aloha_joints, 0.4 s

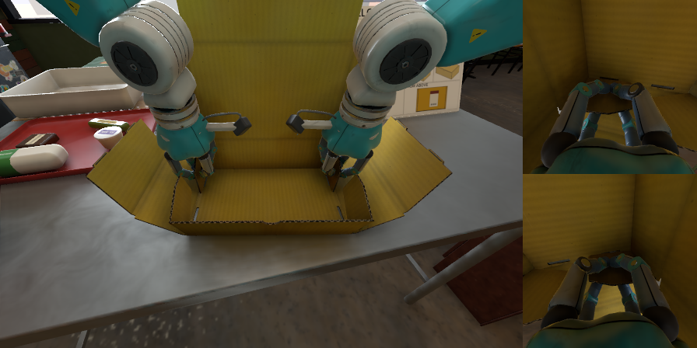R joints 75 39 -94 102 -117 65 -45, 450 -139 42, 23 -1 -97, 64 -75 16, 1, tips 0 -8 122, 8 0 122, 0 7 122, -7 0 123. L joints 100 27 -125 99 -102 40 -33, 449 118 39, 21 1 -98, -65 -75 -15, 1, tips 0 8 122, 8 0 121, 0 -7 122, -7 0 122. Torso joints 491. Base. Head 0 42. Camera 158 0 292, 74 0 -67, 0 -100 0
[1.737, 0.470, -2.179, 1.722, -1.788, 0.696, -0.579, 0.01, 0.000, 0.008, 0.122, 0.008, 0.000, 0.121, 0.000, -0.007, 0.122, -0.007, 0.000, 0.122, 1.317, 0.688, -1.647, 1.774, -2.048, 1.141, -0.786, 0.01, 0.000, -0.008, 0.122, 0.008, 0.000, 0.122, 0.000, 0.007, 0.122, -0.007, 0.000, 0.123, 0.491, 0.000, 0.000, 0.000, 0.001, 0.734]

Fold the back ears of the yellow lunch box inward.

[1.726, 0.467, -2.178, 1.702, -1.766, 0.691, -0.604, 0.04, 0.000, 0.010, 0.123, 0.010, 0.000, 0.122, 0.000, -0.009, 0.122, -0.010, 0.000, 0.123, 1.309, 0.681, -1.648, 1.750, -2.030, 1.135, -0.803, 0.00, 0.000, 0.004, 0.114, -0.010, 0.000, 0.111, 0.000, -0.012, 0.110, 0.012, 0.000, 0.110, 0.491, 0.000, 0.000, 0.000, 0.001, 0.733]
